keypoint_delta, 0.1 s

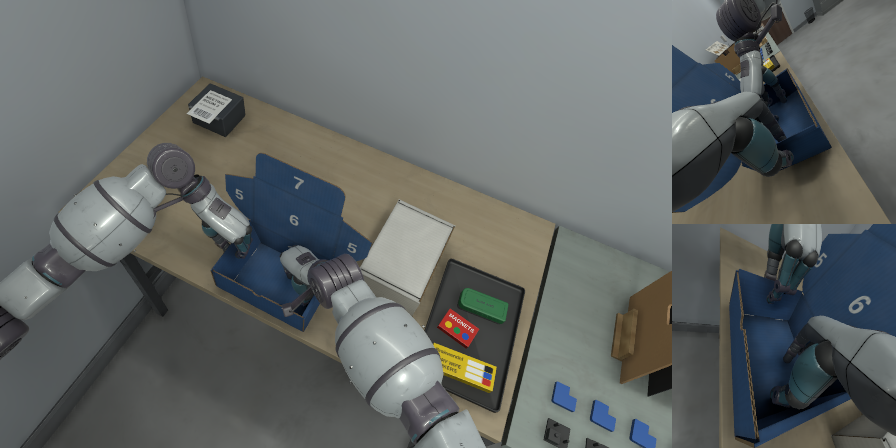R -15 964 447, -1 100 -1, -47 0 88, 32, tips 22 21 153, 22 93 154, 9 54 88. L -166 919 512, 4 100 -1, -92 4 39, 1, tips 22 -43 152, 24 -73 153, 9 -55 80. Base. Camera 987, 7 84 54, 100 -8 0

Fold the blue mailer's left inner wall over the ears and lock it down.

R501519498499500503503500495t499503500i500499501m500500500 L503517502504500496495500499t503472489i505526489m500500500 B500500500
